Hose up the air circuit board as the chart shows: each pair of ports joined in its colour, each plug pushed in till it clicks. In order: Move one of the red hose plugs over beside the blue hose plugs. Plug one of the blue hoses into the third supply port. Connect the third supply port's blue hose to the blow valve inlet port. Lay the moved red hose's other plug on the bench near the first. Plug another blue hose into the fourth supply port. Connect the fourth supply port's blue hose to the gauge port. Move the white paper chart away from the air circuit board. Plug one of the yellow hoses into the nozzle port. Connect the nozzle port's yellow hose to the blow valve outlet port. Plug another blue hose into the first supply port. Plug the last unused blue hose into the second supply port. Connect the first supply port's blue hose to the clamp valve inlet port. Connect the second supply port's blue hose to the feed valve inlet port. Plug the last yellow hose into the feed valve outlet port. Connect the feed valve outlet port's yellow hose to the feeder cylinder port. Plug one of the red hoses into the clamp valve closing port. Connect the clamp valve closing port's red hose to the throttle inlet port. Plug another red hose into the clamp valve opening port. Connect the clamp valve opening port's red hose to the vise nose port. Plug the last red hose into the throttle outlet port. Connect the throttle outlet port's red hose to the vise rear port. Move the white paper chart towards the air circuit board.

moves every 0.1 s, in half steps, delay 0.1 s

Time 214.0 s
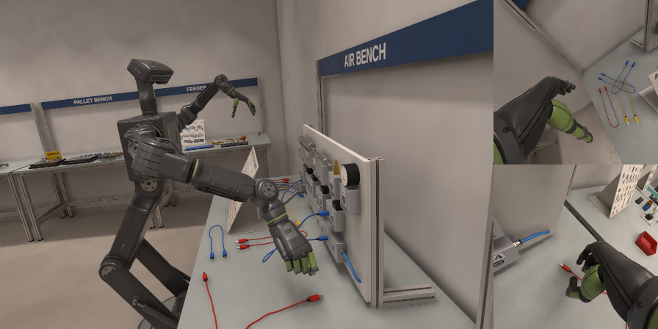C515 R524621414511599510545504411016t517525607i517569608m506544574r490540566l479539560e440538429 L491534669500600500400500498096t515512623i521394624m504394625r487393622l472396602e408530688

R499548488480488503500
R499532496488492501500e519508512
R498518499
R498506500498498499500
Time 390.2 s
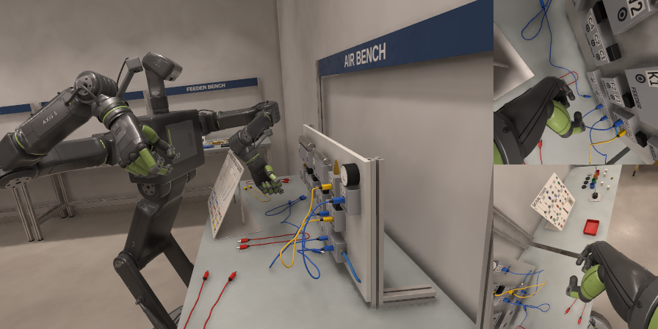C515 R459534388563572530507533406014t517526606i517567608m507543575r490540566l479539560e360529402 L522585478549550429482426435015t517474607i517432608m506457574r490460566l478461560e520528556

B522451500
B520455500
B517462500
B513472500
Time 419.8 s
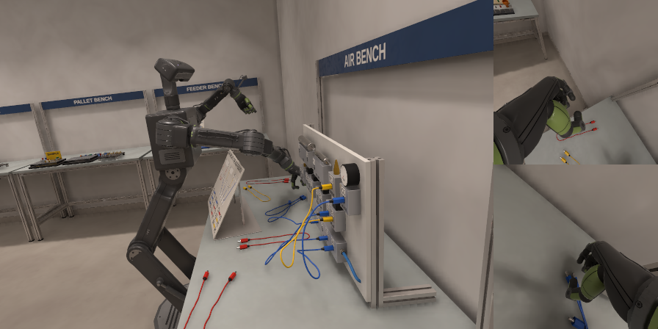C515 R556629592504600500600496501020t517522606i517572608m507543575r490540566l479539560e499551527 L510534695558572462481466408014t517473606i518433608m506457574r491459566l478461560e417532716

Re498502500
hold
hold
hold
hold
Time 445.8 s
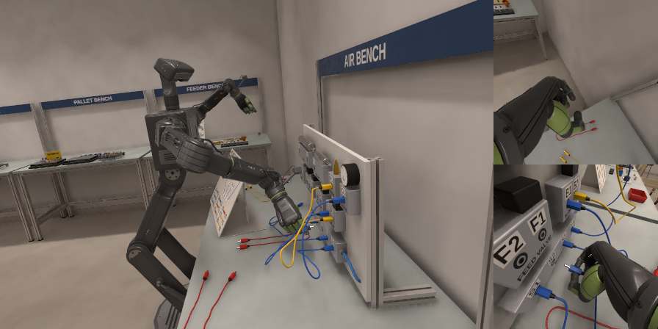C515 R539622471549587506501506400002t518534606i518557608m506545563r490543556l478541551e459544457 L510534694558572462481466408014t517473606i518433608m506457574r491459566l478461560e417532716

R514504498
R506500500500502498500t501505498i501495498
Rt500503498i500497498
Rm500500501r500500501l501500501
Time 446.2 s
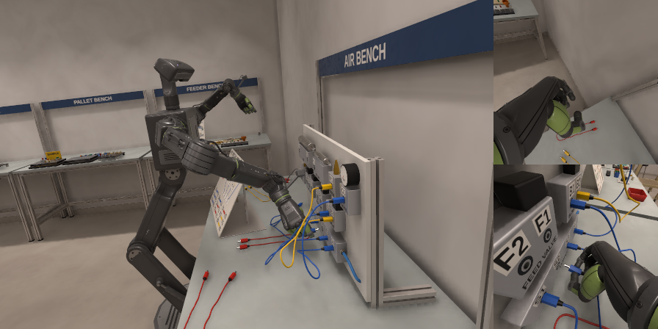C515 R541623471552585504499506400003t518534606i518558609m506545563r490543556l478541551e461545459 L510534694558572462481466408014t517473606i518433608m506457574r491459566l478461560e417532716

Rm500500502
Ri501496498r500499502
hold
hold
hold
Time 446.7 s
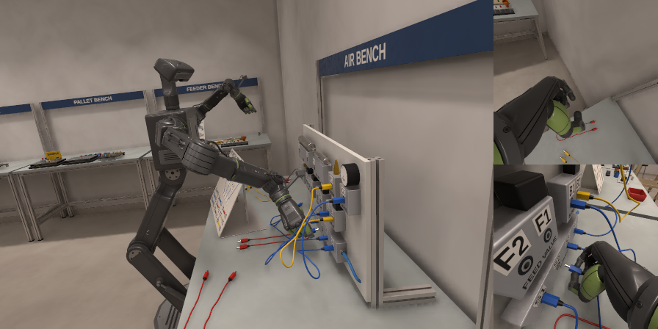C515 R541623471552585504499506400003t518534606i518558608m506545565r490542558l479541552e461545459 L510534694558572462481466408014t517473606i518433608m506457574r491459566l478461560e417532716

hold
R500498500t500503499m500499501l500499501
hold
hold
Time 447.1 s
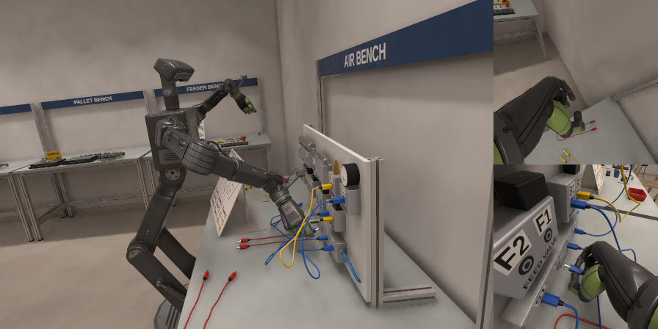C515 R542623471552585504499506400002t518534606i519558608m506544566r490542558l479540553e461545459 L510534694558572462481466408014t517473606i518433608m506457574r491459566l478461560e417532716

R498498500
hold
hold
hold
hold
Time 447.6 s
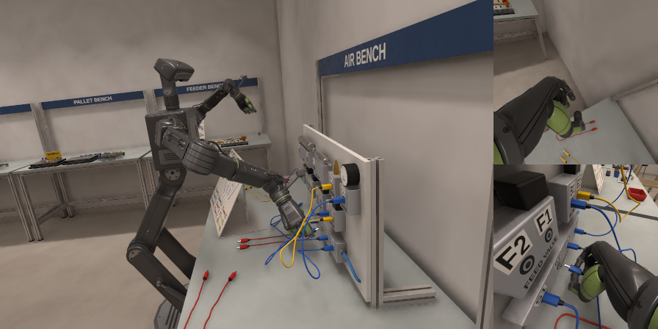C515 R541623471552585504499506400002t518534606i519558608m506544566r490542559l479540553e461545459 L510534694558572462481466408014t517473606i518433608m506457574r491459566l478461560e417532716

hold
hold
hold
hold
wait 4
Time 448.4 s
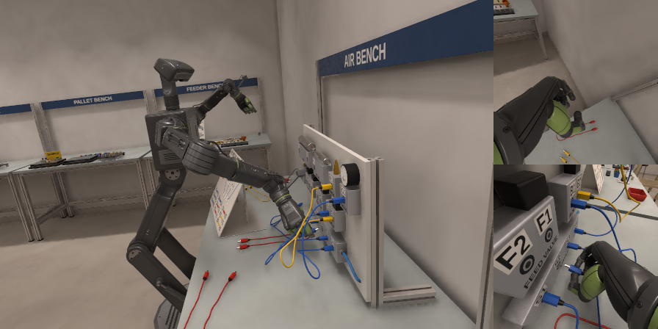C515 R541623471552585504499506400002t518534606i519558608m506544566r490542559l479540553e461545459 L510534694558572462481466408014t517473606i518433608m506457574r491459566l478461560e417532716

hold
hold
hold
hold
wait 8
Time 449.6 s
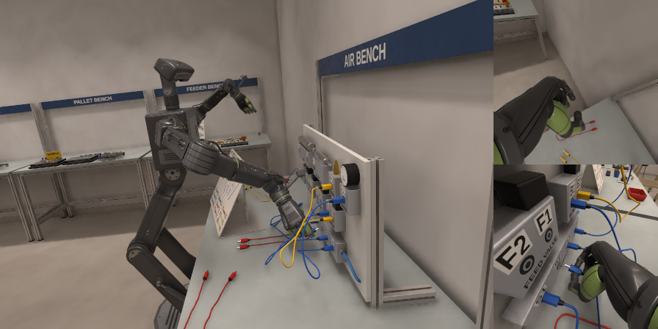C515 R541623471552585504499506400002t518534606i519558608m506544566r490542559l479540553e461545459 L510534694558572462481466408014t517473606i518433608m506457574r491459566l478461560e417532716

hold
hold
hold
hold
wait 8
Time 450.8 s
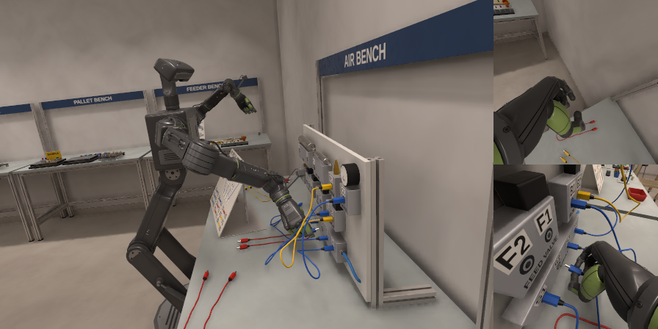C515 R541623471552585504499506400002t518534606i519558608m506544566r490542559l479540553e461545459 L510534694558572462481466408014t517473606i518433608m506457574r491459566l478461560e417532716

hold
hold
hold
hold
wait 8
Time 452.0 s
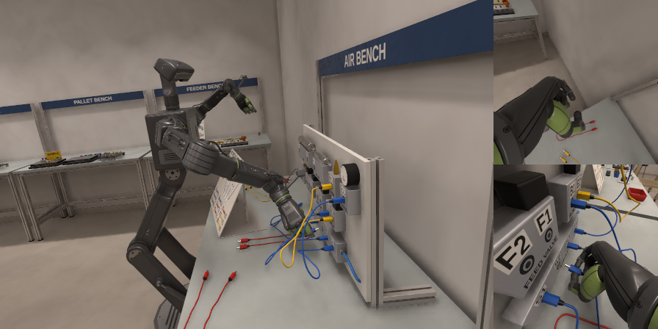C515 R541623471552585504499506400002t518534606i519558608m506544566r490542559l479540553e461545459 L510534694558572462481466408014t517473606i518433608m506457574r491459566l478461560e417532716

hold
hold
hold
hold
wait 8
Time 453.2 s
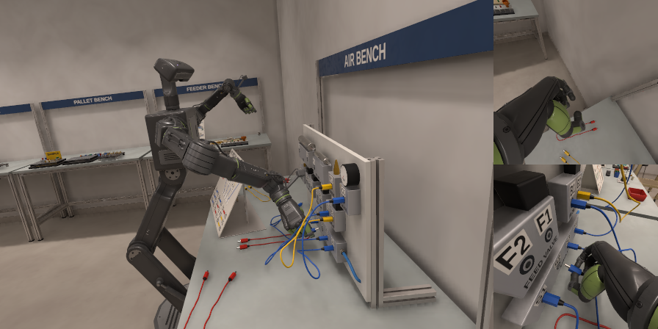C515 R541623471552585504499506400002t518534606i519558608m506544566r490542559l479540553e461545459 L510534694558572462481466408014t517473606i518433608m506457574r491459566l478461560e417532716

hold
hold
hold
hold
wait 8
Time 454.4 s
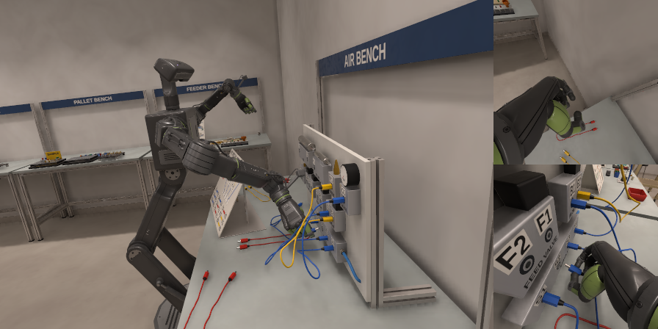C515 R541623471552585504499506400002t518534606i519558608m506544566r490542559l479540553e461545459 L510534694558572462481466408014t517473606i518433608m506457574r491459566l478461560e417532716

hold
hold
hold
hold
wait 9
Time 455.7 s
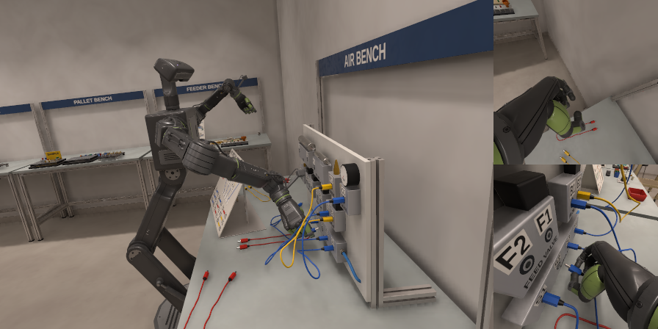C515 R541623471552585504499506400002t518534606i519558608m506544566r490542559l479540553e461545459 L510534694558572462481466408014t517473606i518433608m506457574r491459566l478461560e417532716

hold
hold
hold
hold
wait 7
